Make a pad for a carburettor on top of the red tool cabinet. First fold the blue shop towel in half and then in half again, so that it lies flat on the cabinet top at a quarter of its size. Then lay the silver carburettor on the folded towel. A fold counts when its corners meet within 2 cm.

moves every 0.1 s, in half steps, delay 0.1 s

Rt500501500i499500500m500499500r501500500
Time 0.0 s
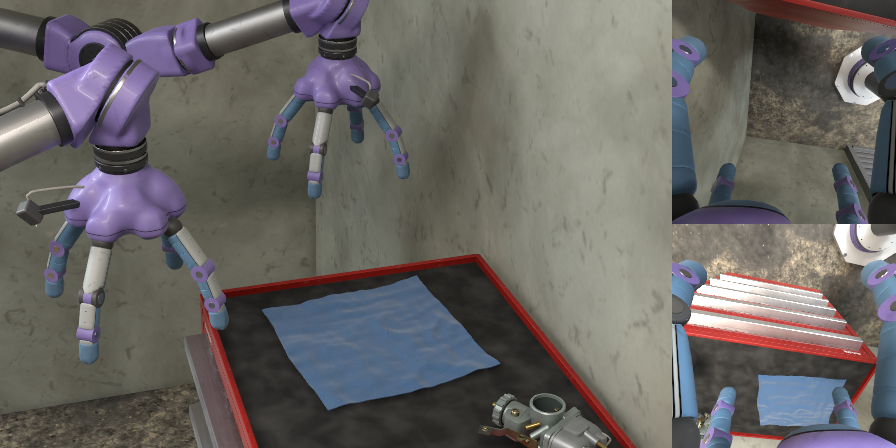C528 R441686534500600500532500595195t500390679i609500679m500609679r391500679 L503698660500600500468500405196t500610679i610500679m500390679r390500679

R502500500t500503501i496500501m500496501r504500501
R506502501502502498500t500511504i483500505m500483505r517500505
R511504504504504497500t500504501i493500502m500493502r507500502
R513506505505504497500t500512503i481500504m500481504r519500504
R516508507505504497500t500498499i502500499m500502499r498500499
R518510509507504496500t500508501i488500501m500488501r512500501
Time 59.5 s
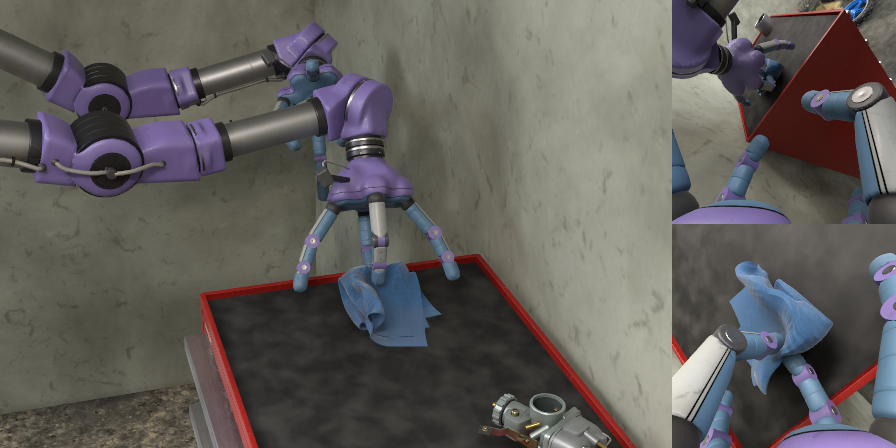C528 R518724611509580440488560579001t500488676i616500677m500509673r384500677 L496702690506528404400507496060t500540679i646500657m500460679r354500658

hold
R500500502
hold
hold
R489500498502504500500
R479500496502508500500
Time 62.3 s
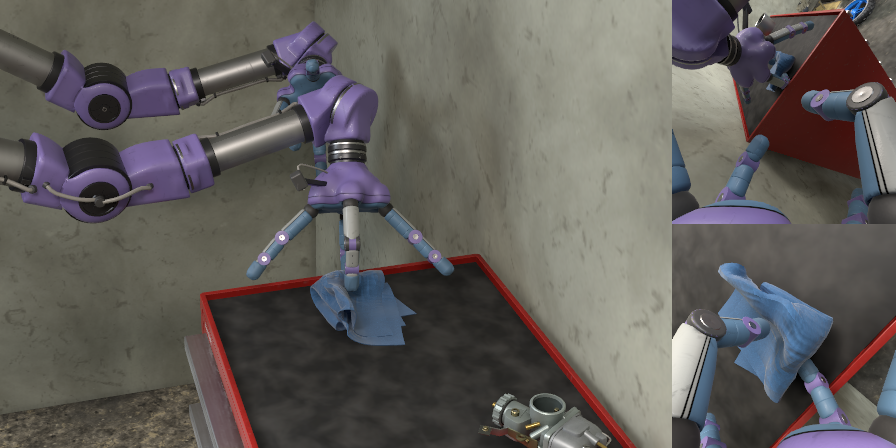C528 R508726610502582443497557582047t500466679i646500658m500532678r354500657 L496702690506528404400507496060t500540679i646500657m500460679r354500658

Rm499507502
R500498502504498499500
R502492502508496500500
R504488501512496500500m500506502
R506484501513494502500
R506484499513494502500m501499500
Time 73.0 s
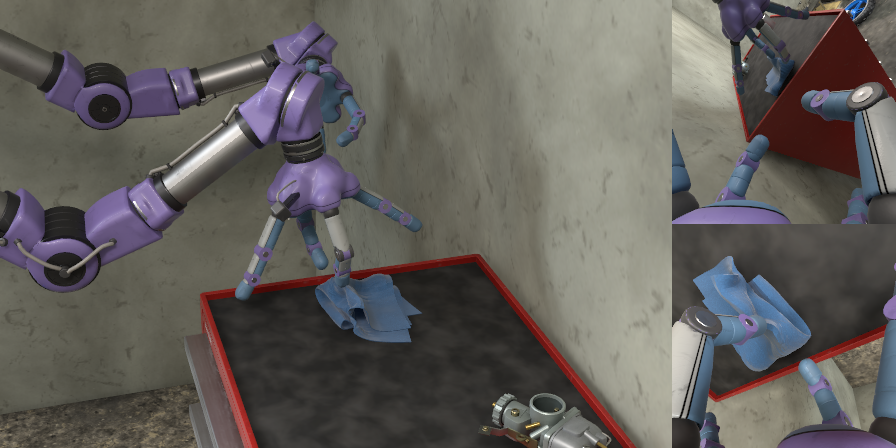C528 R501719609520598492462516591058t500461679i640500663m500539678r354500657 L496702690506528404400507496060t500540679i646500657m500460679r354500658

R528492498499508506500
R530492496497508507500
R531494494497508505500
R533496489497508505500
R530498486499506506500
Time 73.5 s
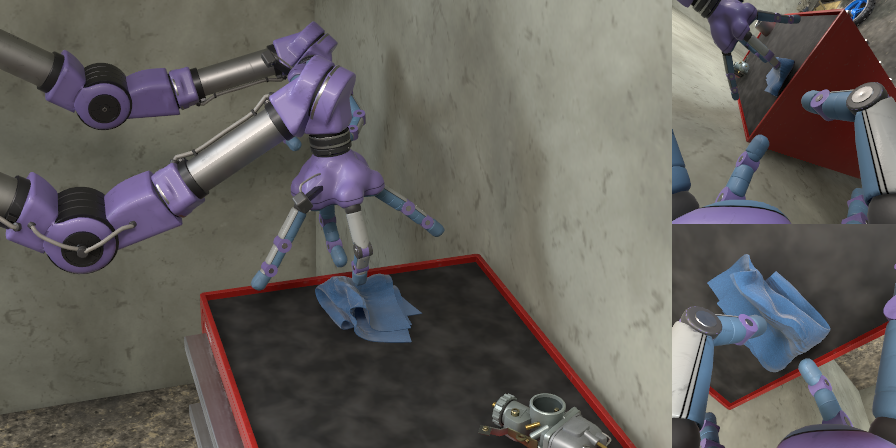C528 R508717608514598489467516593058t500461679i640500663m500539678r354500657 L496702690506528404400507496060t500540679i646500657m500460679r354500658

R527500480499502506500
R525504473503500505500
R524508465505500505500
R521514461507500507500
R517518464507500507500
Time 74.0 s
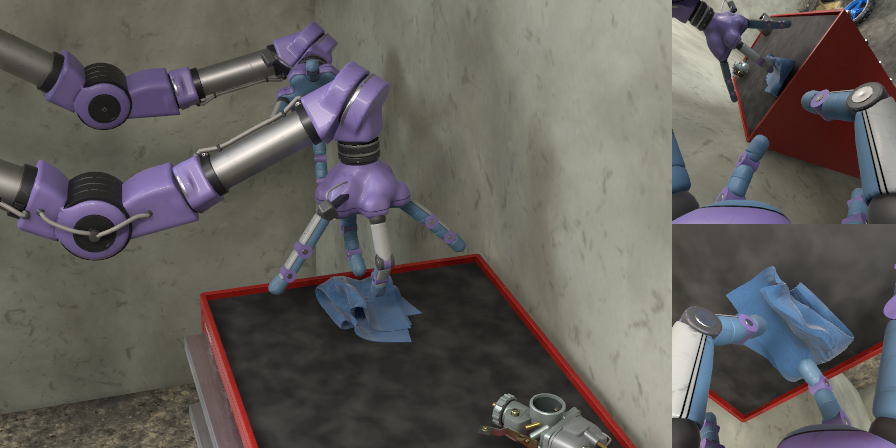C528 R515719601506599491468511594058t500461679i640500663m500539678r354500657 L496702690506528404400508496060t500540679i646500657m500460679r354500658

R507522474503500505500
R495524485501500504500
R482522491498500502500
R476518491
R472514493500504500500
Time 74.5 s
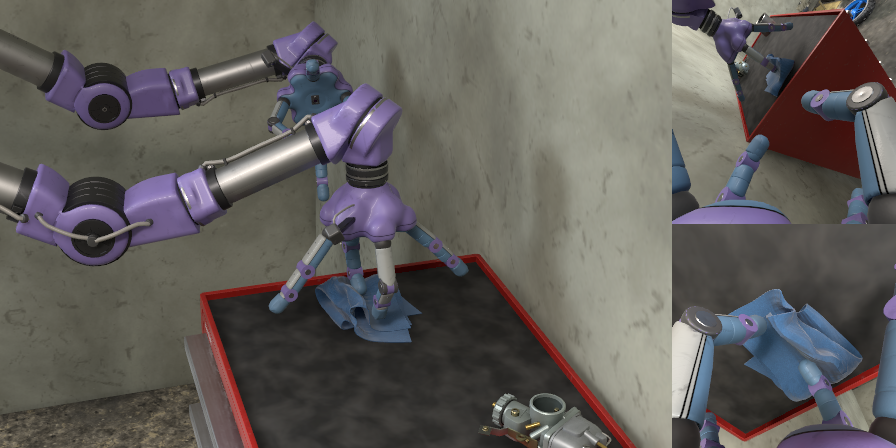C528 R514724596503600492468509594058t500461679i640500663m500539678r354500657 L496702690506528404400507496060t500540679i646500657m500460679r354500658

R474510493502508500500
R476506493504510499500
R478504494504510499500
R487502496
hold
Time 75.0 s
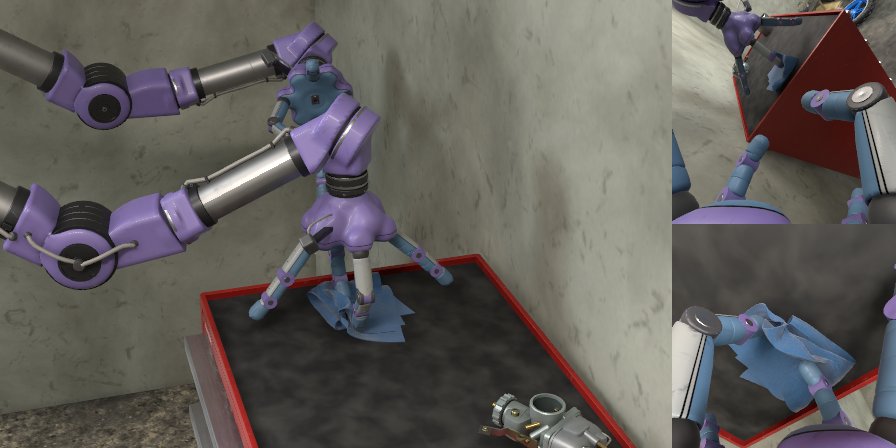C528 R507726595504600494475507596058t500461679i640500663m500539678r354500657 L496702690506528404400508496060t500540679i646500657m500460679r354500658

hold
R506500499500510502500
R510498498500520502500t500504499i504500496m500496499r503500503
R514496497500524502500i502500499r507500506
R516494497500526500500i501500500
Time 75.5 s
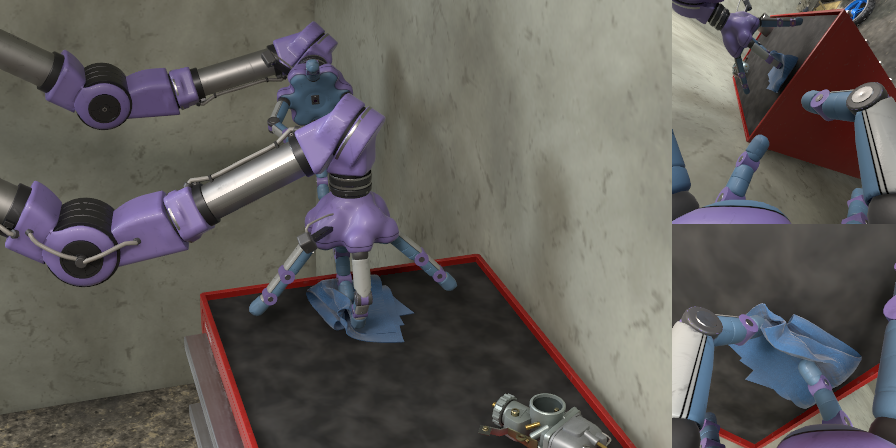C528 R509725594502600494486506599053t500464678i640500663m500536678r356500660 L496702690506528404400507496060t500540679i646500657m500460679r354500658

R516496497502526500500t500502499i499500500r505500504
R516496497502528500500m500498500r505500504
R514496497500530500500t500503501i506500495m500498501r494500495
R512496498500530502500t500502501r493500494
R512498498500532500500t500502501m500498501
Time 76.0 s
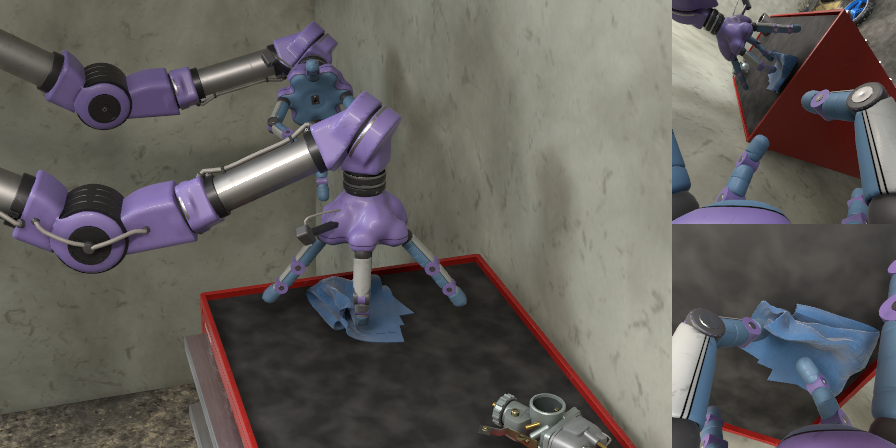C528 R512724593500600494509506599048t500467678i638500664m500534678r359500662 L496702690506528404400507496060t500540679i646500657m500460679r354500658

R509498496500532500500t500504500m500496500
R507498496500534500500t500504500m500496500
R505500497500534500500t500504500m500496500
R505500495500536500500t500504500m500496500
R503500495500538500500t500504500m500496500
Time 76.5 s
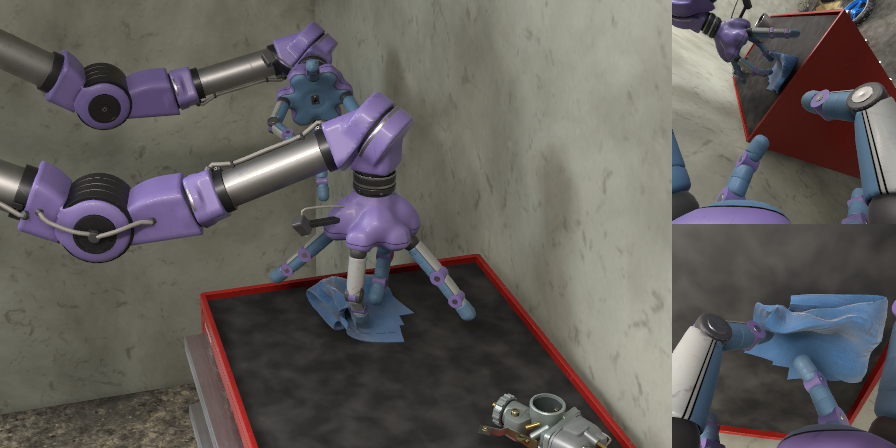C528 R514724593498600495539506592038t500472679i645500659m500529679r354500658 L496702690506528404400507496060t500540679i646500657m500460679r354500658

R503500495498538500500t500501500m500499500
R503502495498538500500t500502499i499500501m500496498r504500503
R505500497498538500500t500502500i501500499m500497500r499500500
R503502495498540500500t500503499i500500499m500496499r501500501
R503502495498540502500t500502501i502500498m500498501r497500498
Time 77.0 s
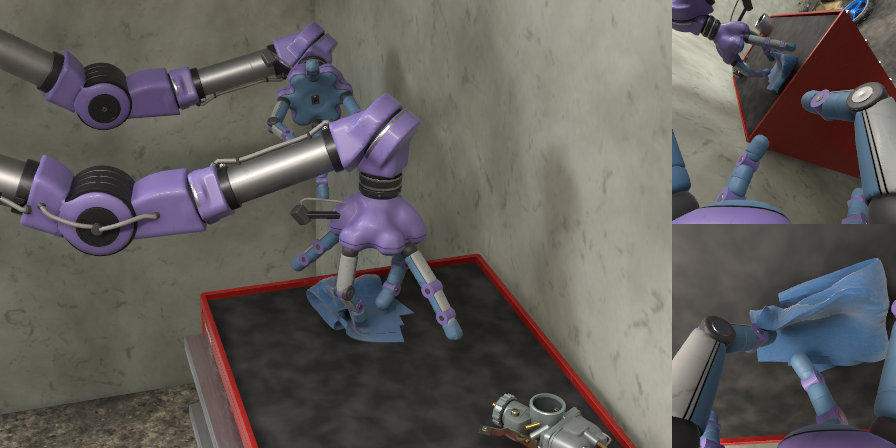C528 R515724591495600495568507573029t500476678i644500659m500525678r356500659 L496702690506528404400507496060t500540679i646500657m500460679r354500658

R503502495498538502500t500502499i501500499m500498499r500500501
R503502495498538502500t500501501i504500496m500499501r499500499
R503502495498536502500t500502499i503500498m500497499r501500501
R503504495499536504500t500500501i504500496m500500501r499500499
R504502497499534504500t500502499i502500498m500497499r499500499
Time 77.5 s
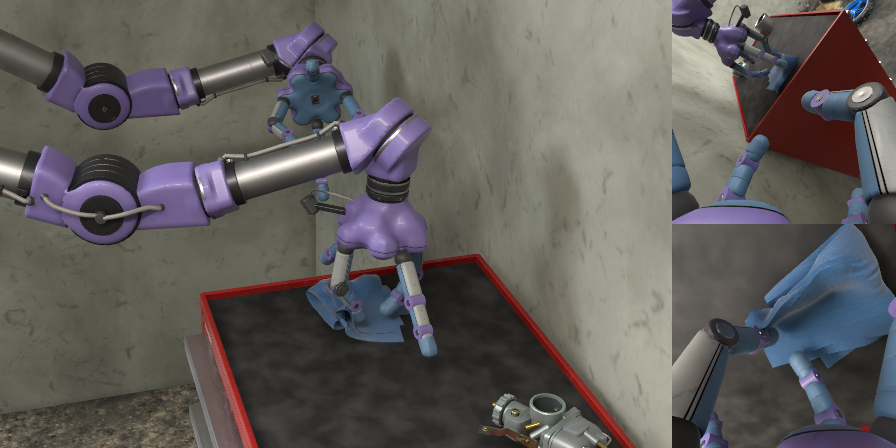C528 R516725590490599496590511542024t500478678i643500660m500522678r356500659 L496702690506528404400507496060t500540679i646500657m500460679r354500658

R502502498498532502500t500499501i502500498m500501501r498500498
R502504498498530502500m500500501
R501506496499528504500t500499501i501500499r497500497
R502510498499526506500t500498500i501500499m500502500
R500514498499524506500r496500497
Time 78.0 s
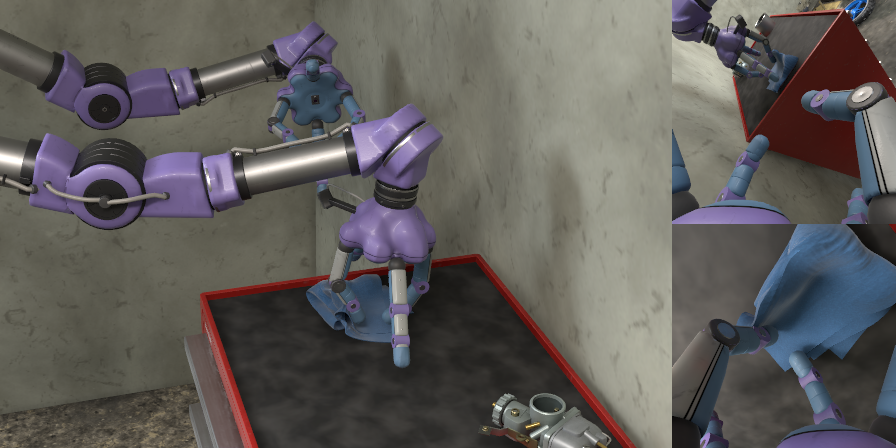C528 R516726589486599497597514518025t500478679i645500658m500522679r357500660 L496702690506528404400507496060t500540679i646500657m500460679r354500658

R500518498499520506500t500496500m500504500
R497512496499510504500r498500498
R498504498501500504500t500496500m499506501
R496504499t500497500m499507501
R493502497500496500500t500496500m499510502
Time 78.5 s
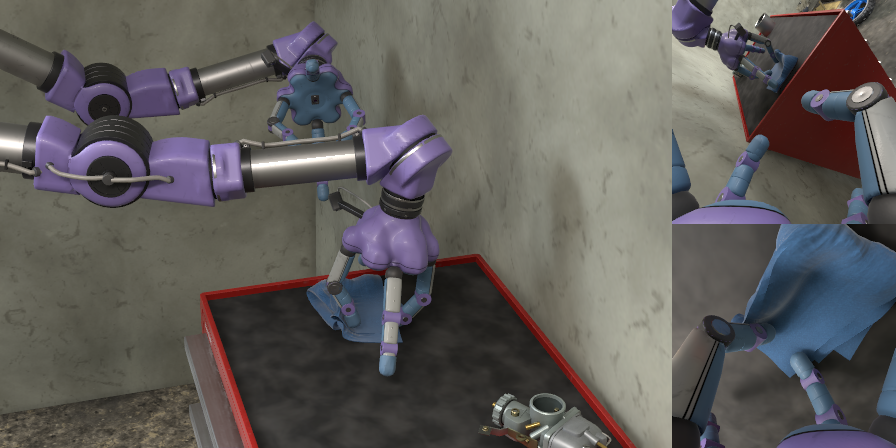C528 R516729589481598499598519507033t500472679i646500657m500525678r354500658 L496702690506528404400507496060t500540679i646500657m500460679r354500658

R491502498498496500500m499510502
R494502499500496500500t500494500m499512502
R494502499500496500500t500496500m499512502
R492504500t500495500m499513502
R492502500t500496500m499512502
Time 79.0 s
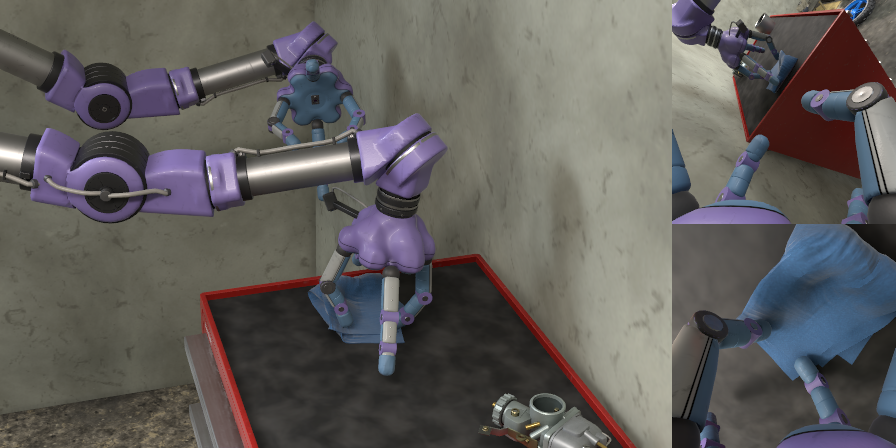C528 R514728589482598498598518510046t500467679i646500657m500533677r354500658 L496702690506528404400508496060t500540679i646500657m500460679r354500658

R494502499500496502500t500493500m499514502
R493504497t500494500
R493504497t500491501m500514503
R491504498500498500500t500495501m500512503
Rt500499500m500508502
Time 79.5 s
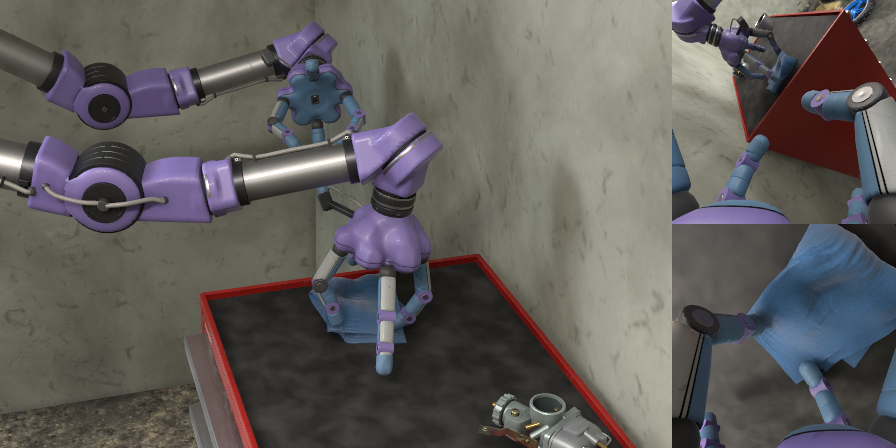C528 R513728588482598498598518512064t500458679i646500657m500542678r354500658 L495702690506528404400508496060t500540679i646500657m500460679r354500658

R494504499t500505499i496500503m500498500r504500503
Ri493500506m500496500r507500506
Ri493500506r508500506
R498504500i494500505r507500506
Rt500501500i493500505m500499500r507500505
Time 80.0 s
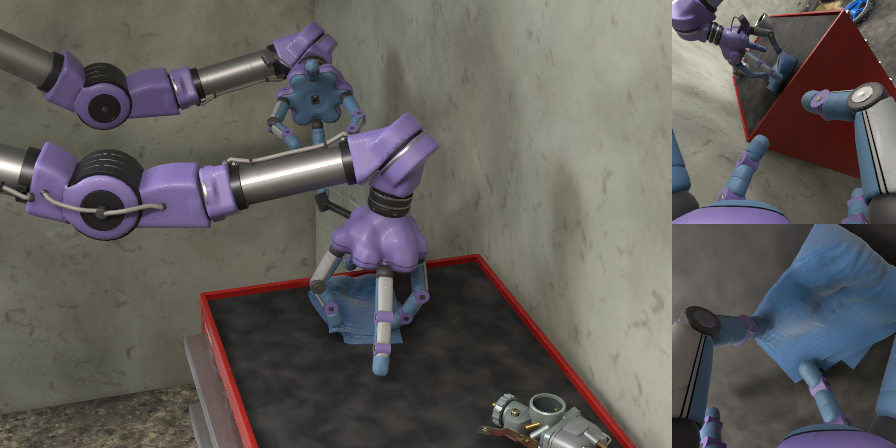C528 R512728588482598498598518512058t500462678i639500663m500539677r361500663 L496702690506528404400507496060t500540679i646500657m500460679r354500658

Ri494500505m500499500r506500504
Rt500501500i495500503
R498504500501496496500i498500501r501500500
R498506498502494487500t500499500i504500497m500501501r494500496
R493508495504494479500t500497501i512500491m500503502r489500492
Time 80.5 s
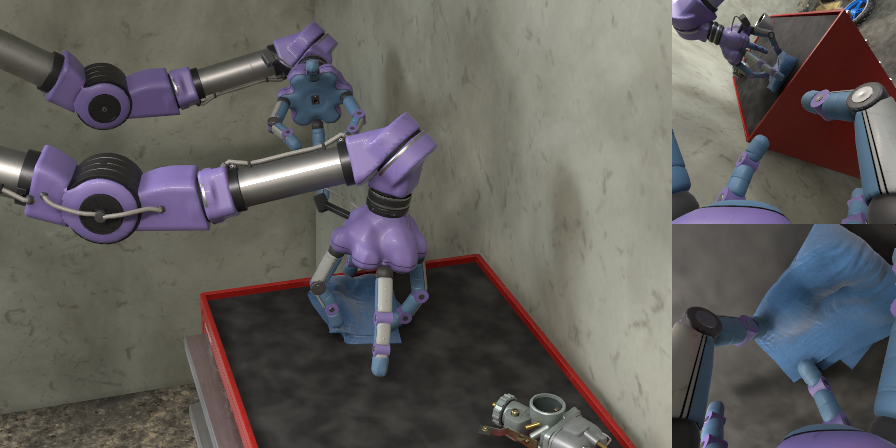C528 R512728588485599498598516514056t500463678i632500668m500538677r368500668 L496702690506528404400507496060t500540679i646500657m500460679r354500658

R493508495505494473500t500496501i512500491r487500490
R493506495504498471500i509500493m500504502
R495500493503510475500t500497500
R496498491502524481500
R498502488500532492500t500497501
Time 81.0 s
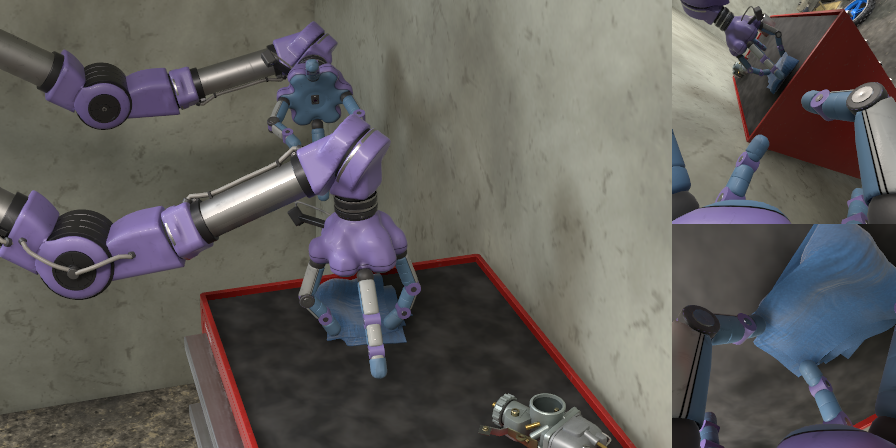C528 R512729587507600501599493511062t500460678i646500658m500541679r354500658 L496702690506528404400508496060t500540679i646500657m500460679r354500658

R500504488500534500500
R502508487500530508500m500500499
R500510490501522514500
R501510496501512516500
R502508498503502514500t500494502m500501500
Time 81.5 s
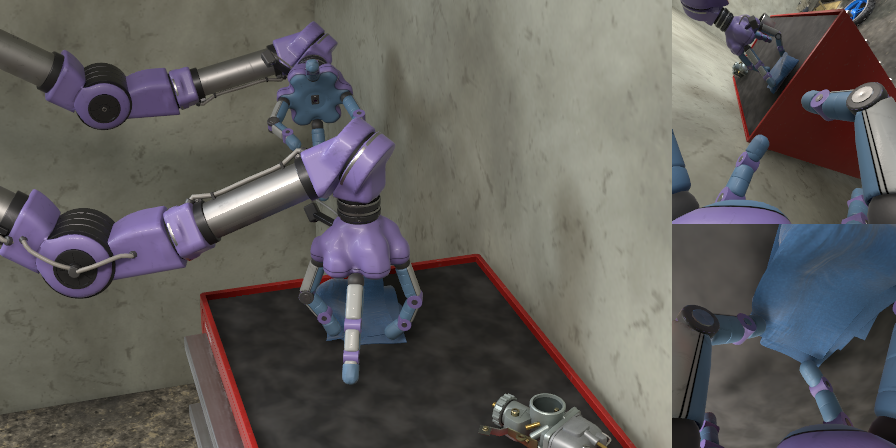C528 R512729584500600500599499485062t500460678i645500658m500542678r354500657 L496702690506528404400507496060t500540679i646500657m500460679r354500658

R502506502501492506500
R505506503500488500500t500491502m500503501
R505506503500488498500m500504501
R505506503500488498500t500490501m501508501
R503506504500488500500m501508501
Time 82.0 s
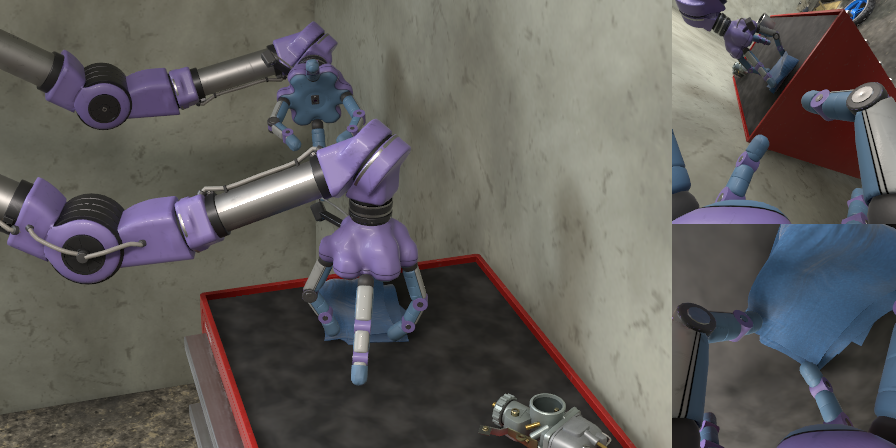C528 R513729585498600500600502492068t500454679i645500658m499542678r354500657 L496702690506528404400507496060t500540679i646500657m500460679r354500658

R503506504500490500500t500491500m501509500
R505506505500490498500t500492500
R505504505500490498500t500492500m500509500
R505504505500490498500m500509501
Rm500505501
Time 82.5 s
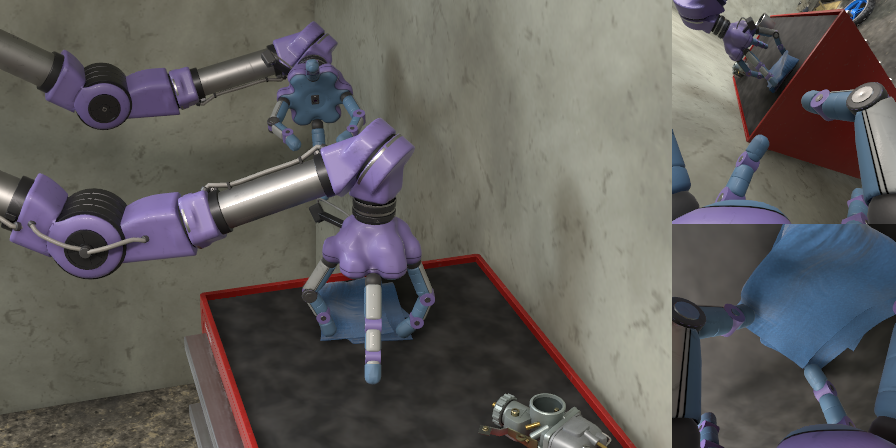C528 R514730586498600500600502501087t500444679i645500658m500550678r354500657 L496702690506528404400508496060t500540679i646500657m500460679r354500658

R500504502500496500500t500504499i499500501m500496500r503500503
R500504502i496500503r506500505
Rt500505500i495500504m500495500r508500506
Ri495500504r508500506
Rt500502500i493500505r507500505
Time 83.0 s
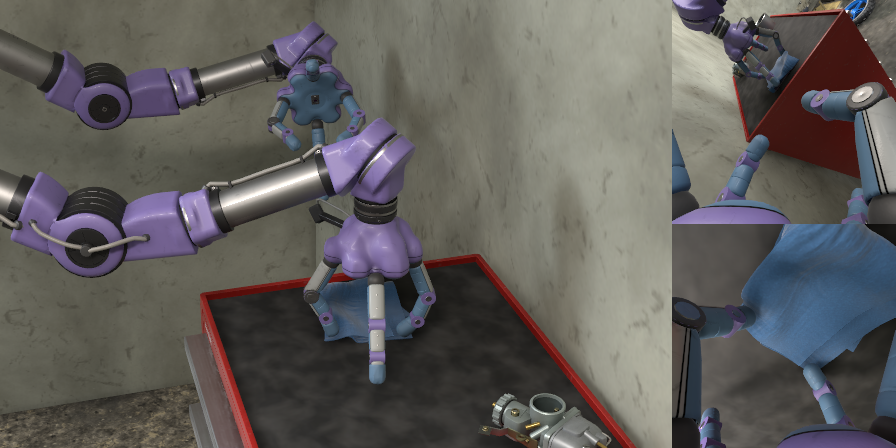C528 R514730586498600500600502503080t500447678i640500662m500547678r362500663 L496702690506528404400508496060t500540679i646500657m500460679r354500658

Rt500502500m500498500
Rm500499500
Rt500501500i499500501r499500500
Ri502500499m500501501r498500499
R502504500i503500498r497500498
R509504496i503500497r497500497
R516504491i503500497r496500497
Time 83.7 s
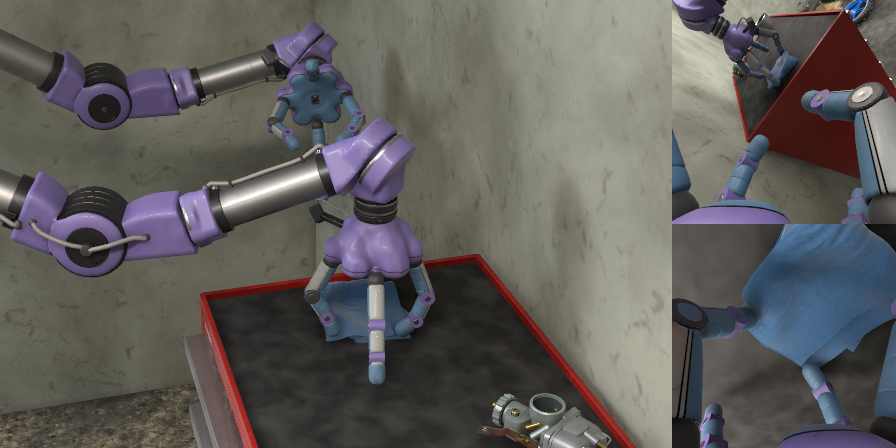C528 R515730586498600500600502503078t500448678i637500665m500546678r364500666 L496702690506528404400508496060t500540679i646500657m500460679r354500658

R522504485i504500497r496500497
R524504485r496500497
R527504484i503500498
R527504484r498500498
R524504485i501500499
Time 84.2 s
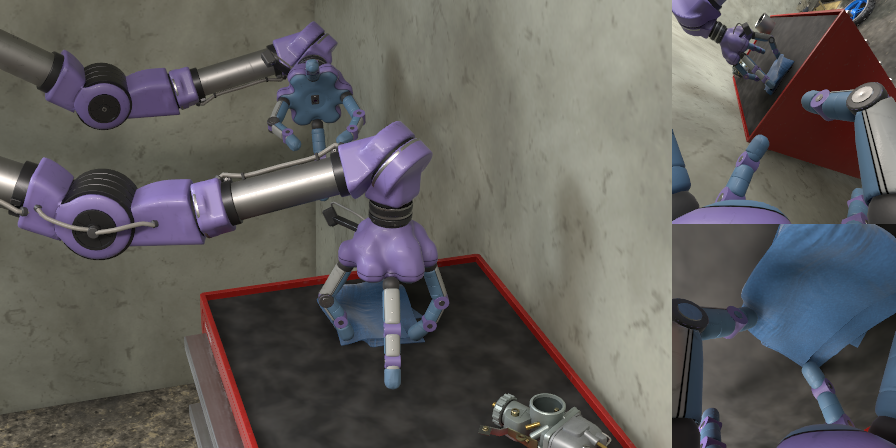C528 R520730583497600500600503503077t500448678i642500661m500545678r359500661 L495702690506528404400508496060t500540679i646500657m500460679r354500658

R518504488500500498500i501500499r499500499
Rr499500499
R504504497
hold
hold
R498504500i501500499r499500500
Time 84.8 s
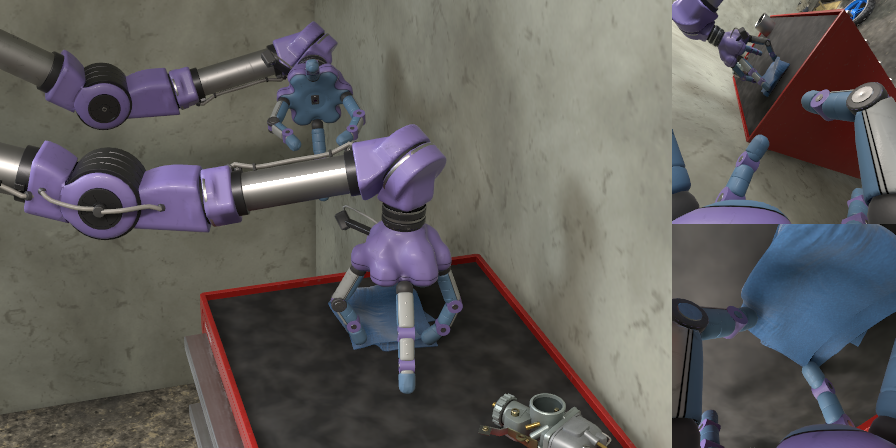C528 R524730581498600500600502503077t500448678i643500660m500545678r357500660 L496702690506528404400508496060t500540679i646500657m500460679r354500658

R496504501t500499501m500505501r499500499
R496504501500498500500t500497501i502500498m500508501r498500499
Rt500495501i502500498m500510501r499500499
R500504500500498500500t500492500m500512500r495500496
Rr496500496
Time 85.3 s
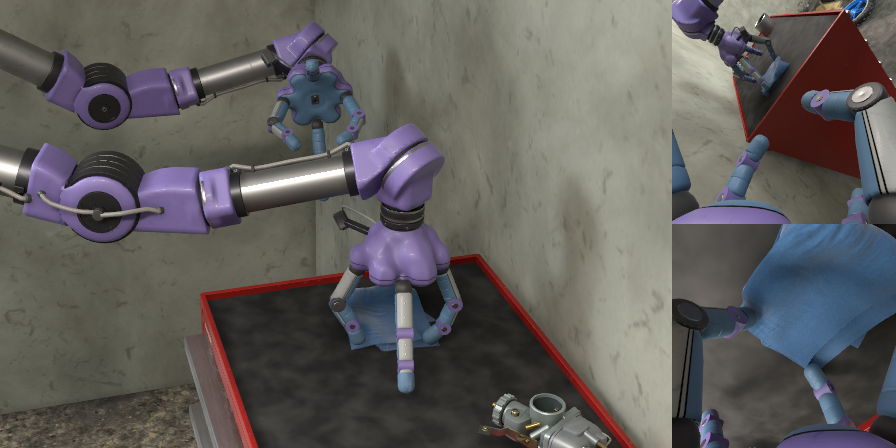C528 R523730581498600500600502504083t500447679i645500658m500550678r357500660 L496702690506528404400508496060t500540679i646500657m500460679r354500658

R500504502500498498500t500490500m499513500r498500498
Rm499512501
R498504502500498500500t500493500m499511501
R500504500m500508501
Rt500502500i499500501m500498500r502500502
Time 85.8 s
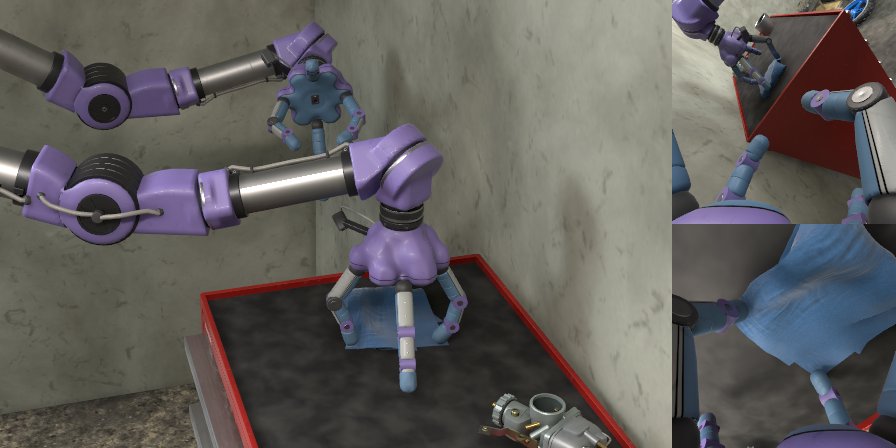C528 R524730581499600499600501505107t500436678i645500658m500563678r354500657 L496702690506528404400508496060t500540679i646500657m500460679r354500658

Rt500505500i496500504m500494500r506500505
Ri494500505m500493500r507500506
Rt500503500i492500506r507500505
Rt500502500i492500506m500496500r507500505
Rt500503500i494500505r506500505
